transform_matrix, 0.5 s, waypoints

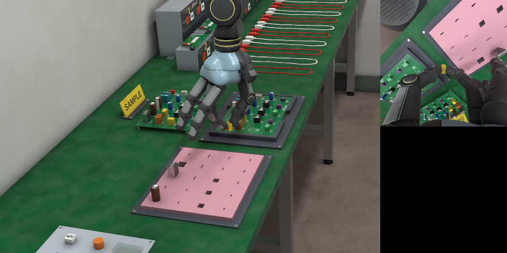R 563 179 73, 3 5 -100, 51 86 6, 7, tips 0 -16 176, 30 111 168, 0 14 178, -30 110 168. Camera -110 1329 736, 50 -74 -45, -85 -52 -9
matrix: -0.860 0.509 0.028 0.563 0.510 0.859 0.048 0.179 0.001 0.056 -0.998 0.073; gripper: 0.007; thumb: 0.000 -0.016 0.176; index: 0.030 0.111 0.168; middle: 0.000 0.014 0.178; ring: -0.030 0.110 0.168

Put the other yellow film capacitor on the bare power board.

matrix: -0.997 -0.080 -0.004 0.552 -0.080 0.996 0.049 0.100 0.000 0.049 -0.999 0.064; gripper: 0.000; thumb: 0.000 -0.011 0.175; index: 0.030 0.111 0.167; middle: 0.000 0.008 0.176; ring: -0.030 0.111 0.167
